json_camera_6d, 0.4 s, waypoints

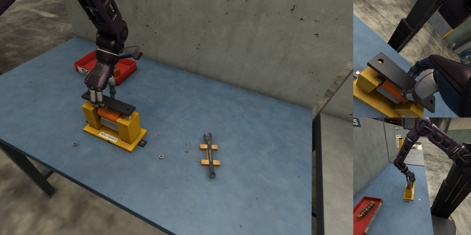R -211 -50 616, -5 69 73, -43 64 -64, 31, tips 13 14 105, 20 58 106, 6 58 106, -8 36 47, -18 35 43. Base. Camera 573, 5 -69 -72
{"arm": {"position": [-0.211, -0.050, 0.616], "rotation": [0.901, 0.346, -0.261, -0.430, 0.640, -0.636], "gripper": 0.031, "thumb": [0.013, 0.014, 0.105], "index": [0.020, 0.058, 0.106], "middle": [0.006, 0.058, 0.106], "ring": [-0.008, 0.036, 0.047], "little": [-0.018, 0.035, 0.043]}, "base": [0.000, 0.000, 0.000]}

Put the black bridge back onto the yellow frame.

{"arm": {"position": [-0.211, -0.043, 0.622], "rotation": [0.904, 0.341, -0.256, -0.424, 0.645, -0.636], "gripper": 0.016, "thumb": [0.014, 0.038, 0.099], "index": [0.019, 0.046, 0.102], "middle": [0.005, 0.046, 0.101], "ring": [-0.008, 0.035, 0.048], "little": [-0.018, 0.035, 0.043]}, "base": [0.000, 0.000, 0.000]}
